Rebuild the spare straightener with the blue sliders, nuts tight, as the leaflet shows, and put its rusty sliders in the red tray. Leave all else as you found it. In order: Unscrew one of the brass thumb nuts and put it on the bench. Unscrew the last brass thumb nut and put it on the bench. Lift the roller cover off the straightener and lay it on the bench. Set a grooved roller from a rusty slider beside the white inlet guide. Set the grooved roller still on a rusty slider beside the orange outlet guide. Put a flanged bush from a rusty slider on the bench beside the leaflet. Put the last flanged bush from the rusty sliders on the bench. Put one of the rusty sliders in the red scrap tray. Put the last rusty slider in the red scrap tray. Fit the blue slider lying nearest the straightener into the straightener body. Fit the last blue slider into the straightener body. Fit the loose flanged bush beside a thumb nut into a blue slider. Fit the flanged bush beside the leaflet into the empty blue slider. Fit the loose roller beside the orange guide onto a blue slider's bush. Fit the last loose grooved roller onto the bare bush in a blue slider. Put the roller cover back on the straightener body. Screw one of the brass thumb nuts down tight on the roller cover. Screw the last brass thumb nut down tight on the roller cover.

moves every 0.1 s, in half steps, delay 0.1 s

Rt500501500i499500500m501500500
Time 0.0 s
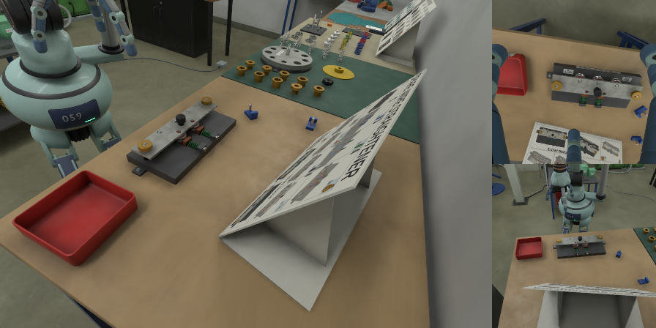C543 R434546375500600500574500567142t500418647i571541647m429541647e371468434

R498500500500516500500t500512500i490494500m510494500
R496502498500538500500
R492504498500562500500t500511499i491495499m509495499
R486506495500582502500t500507499i491495499m509495499
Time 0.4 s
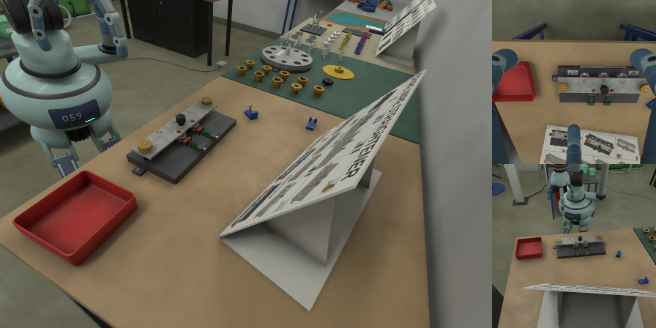C543 R433546374500600500586500551126t500429647i561535647m439535647e371467435

R478508493500592500500t500506500i490495500m510495500
R474512492500594500500t500505500i490494500m510494500
R469514490500594500500t500506500i489494500m511494500
R463516488500594500500t500507500i490494500m510494500
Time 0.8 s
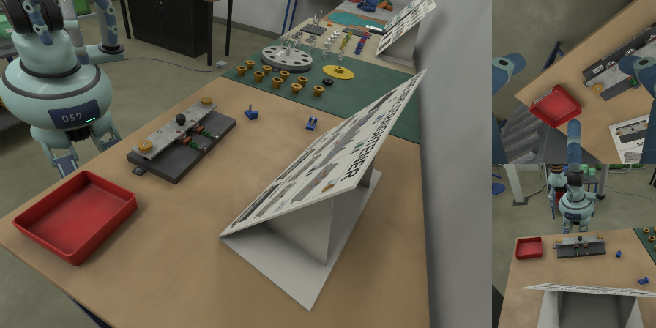C543 R428548373500600500599500484104t500437647i551529647m449529647e370467435

R457518485500594500500t500508500i490494500m510494500
R453520485500594502500t500508500i490494500m510494500
R451520485500596502500t500508500i490494500m510494500
R453520483498596500500t500509500i490494500m510494500
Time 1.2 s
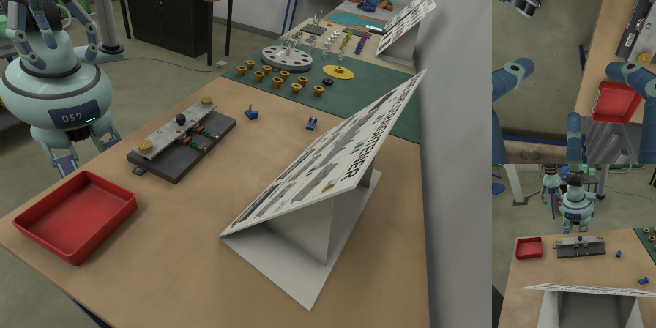C543 R418553369500600500563500422079t500446646i539522647m461522647e368467437

R451522483500596500500t500510500i490494500m510494500
R451522485500594500500t500512500i491495500m509495500
R451522485500594502500t500512500i496497500m504497500
R451520483500594502500t500512500i496498500m504498500
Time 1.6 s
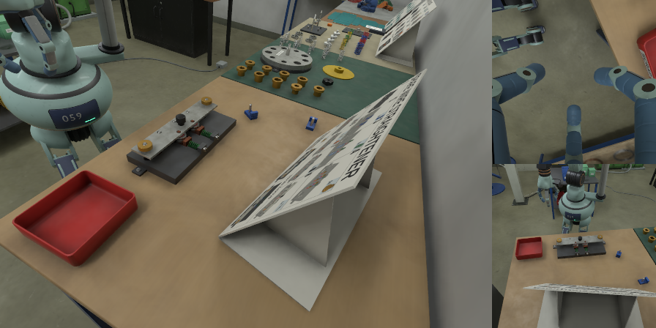C543 R407557366501600500495500400054t500459647i528516647m472516647e367466438

R453520483500594502500t500502500
R451522485498594502500t500509497i485491494m515491494
R451522485498592502500t500505500i499500500m501500500
R453520485500594500500t500513496i487492494m513492494
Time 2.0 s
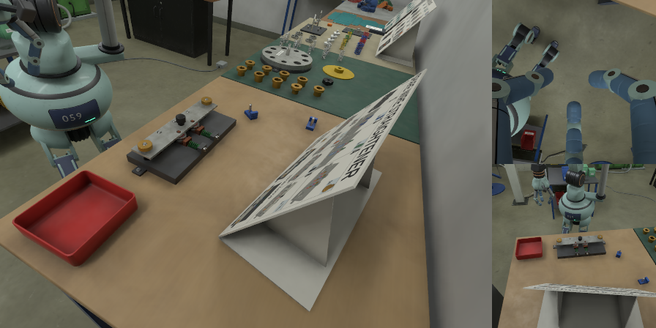C543 R396562362500600500430500428035t500469645i520511644m480511644e367466438

R453520483500596500500t500501502i507504503m493504503
R451522483500594502500
R453520485500594502500
R457518485500594502500
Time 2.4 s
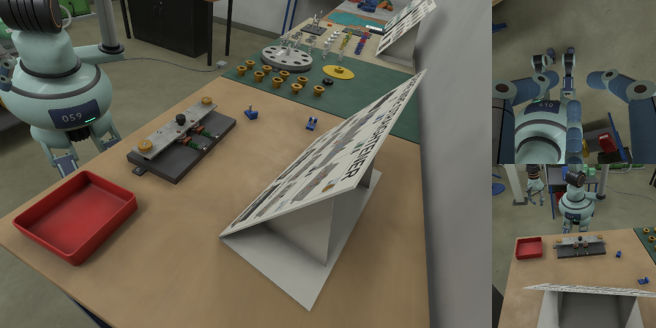C543 R386567358501600501400501493038t500472647i523513646m477513646e367467435

R463516488498594502500t500499500i501501500m499501500
R469514490498594502500
R474512492500596502500
R478510493500594502500
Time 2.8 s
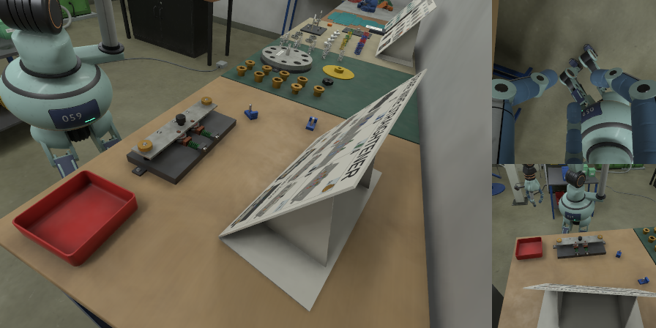C543 R378570356500600500421500561042t500471647i525515647m475515647e367467433

R484506493500584502500
R490504497500568500500
R496502500500544500500
R500500500500518500500
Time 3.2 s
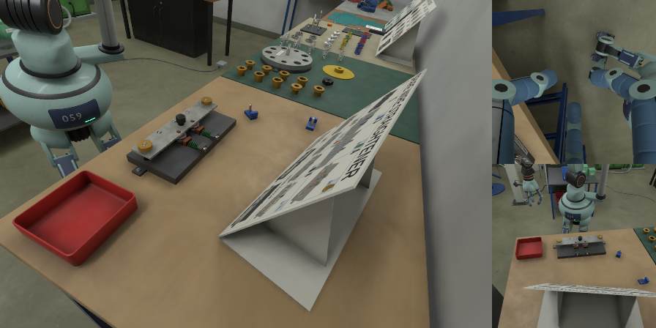C543 R374572355500600500467500595042t500471647i525515647m475515647e367468431

hold
R500500500
hold
B504502504
B513507515
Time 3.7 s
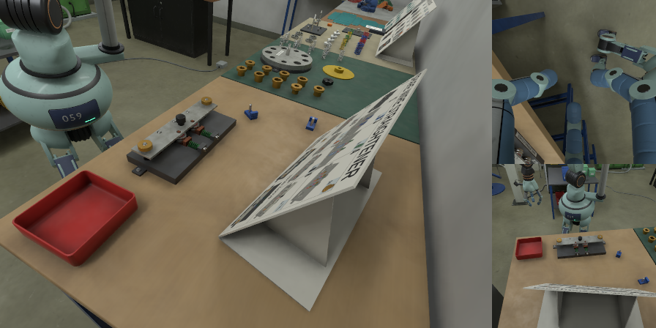C543 R375571354500600500471500596042t500471647i525515647m475515647e367468431

B526513530
B538519544
B546524553
B551528559
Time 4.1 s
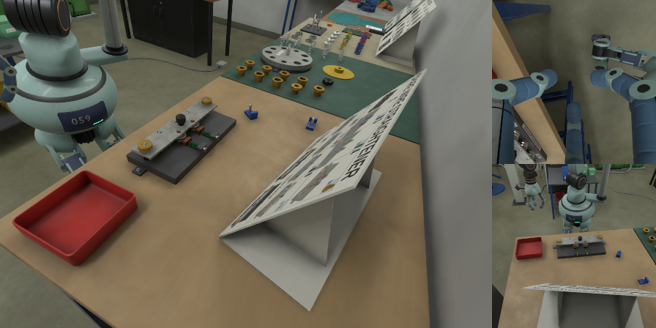C543 R392571352501600500463500593042t500471647i525515647m475515647e379468428

B552529561
B550528560
B545524554
B537520544
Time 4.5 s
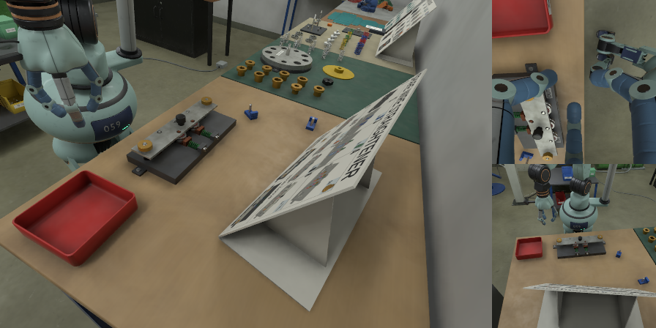C543 R434572352500600500447500585042t500471647i525515647m475515647e406468424

B526514531
B514507517
hold
hold
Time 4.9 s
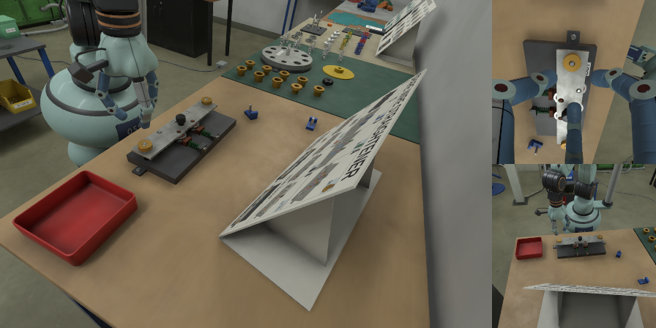C543 R457572355500600500439500579042t500471647i525515647m475515647e421468424

hold
hold
hold
hold
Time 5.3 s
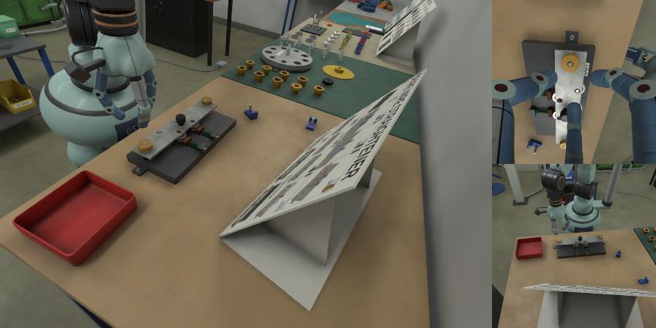C543 R455571355500600500439500579042t500471647i525515647m475515647e421468424

hold
R500508500
R502518500
R504532498500502500500
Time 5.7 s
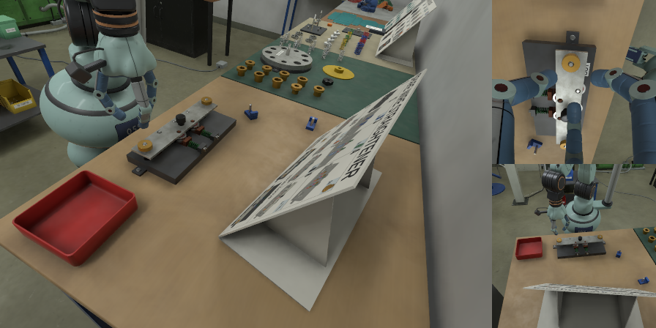C543 R455572355500600500439500579042t500471647i525515647m475515647e421468424

R504546496
R502552496500502500500
R502552498
R502542500
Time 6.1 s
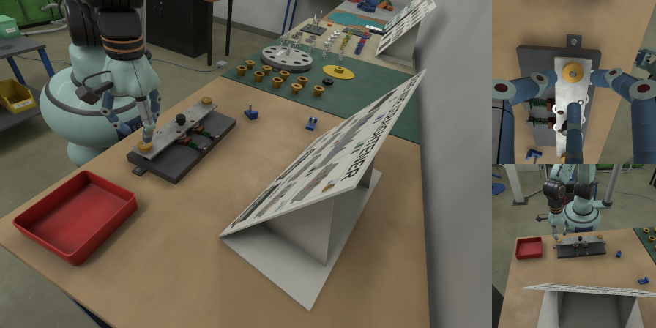C543 R456581354500600500440500580042t500471647i525515647m475515647e424469419

R500528500
R500520500
R500514500
hold
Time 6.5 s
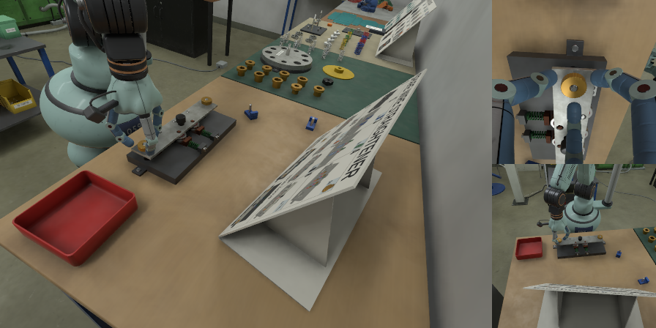C543 R456589354500600500440500580042t500471647i525515647m475515647e426471415

R500502500
hold
hold
Rt500506500i496497500m504497500
hold
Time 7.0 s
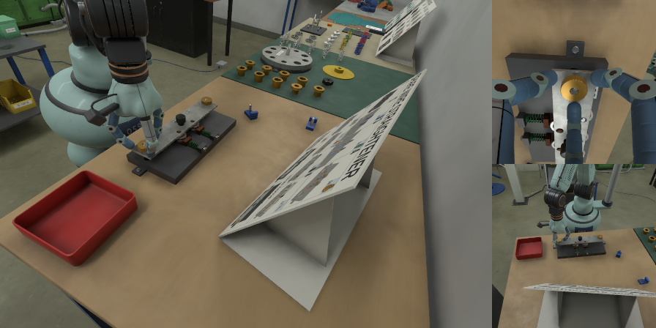C543 R456590354500600500440500580042t500471647i525515647m475515647e427471414

Rt500506500i496497500m504497500
Rt500506500i495498500m505498500
Rt500506500i495498500m505498500
Rt500503500i495498500m505498500
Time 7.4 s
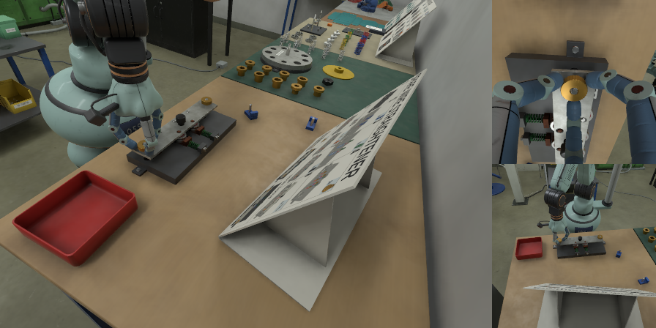C543 R456590354500600500440500580029t500478647i520511647m480511647e427471414

Rt500502499i498499499m502499499
Rt500509496i491494495m509494495
Rt500515492i483490490m517490490
Rt500519490i478487487m521487487
R500498500500494500500t500518491i479488488
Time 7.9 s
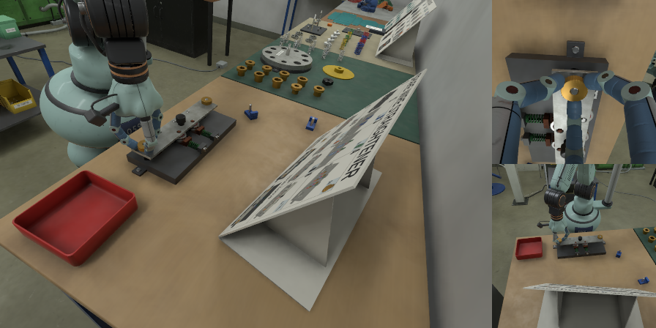C543 R457590354500600500440500580024t500480646i518510646m483511646e427471414

R500498500500454500500
R500498500500412500500
R500498500500394500500m521489488
R500498500500390500500
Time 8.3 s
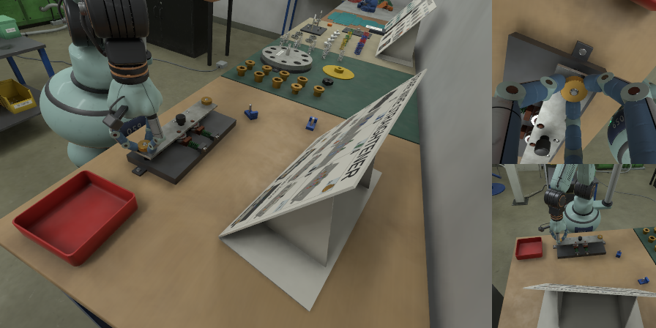C543 R456590354500600500411500546023t500481646i516511646m482509646e427471414

R500498500500390500500
R498498500500392500500i482486489m522490488
R498498500500390498500
R498498500500390498500
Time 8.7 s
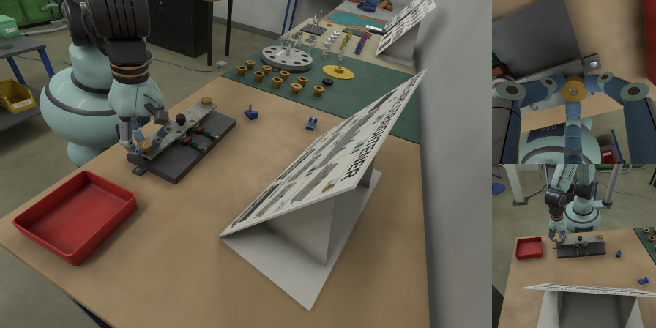C543 R457590354500600500406500465023t500481646i516511646m482509646e427471414

R498498500500390500500
R498498500500390500500
R498498498502390500500
R498498498500390500500
